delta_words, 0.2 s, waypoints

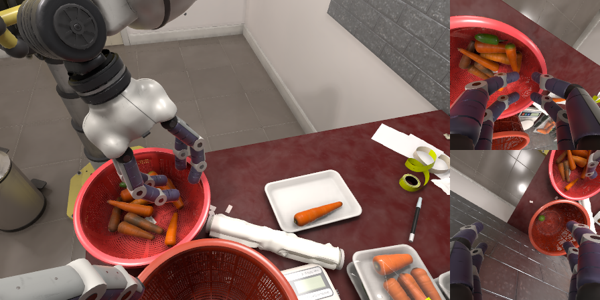R -144 305 -35, 0 100 0, 66 0 75, 202, tips 30 -117 235, 29 116 235, -29 116 235, -29 -116 235. L -92 490 337, 35 94 -6, 74 -24 63, 28, tips 29 27 234, 29 -26 234, -29 -27 234, -29 27 234. Camera 1353, 2 76 65, 100 -3 0

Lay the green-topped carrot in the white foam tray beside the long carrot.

R right 0 L left 9 down 29 near 9 tipaway 0i500500500m500500500r500500500
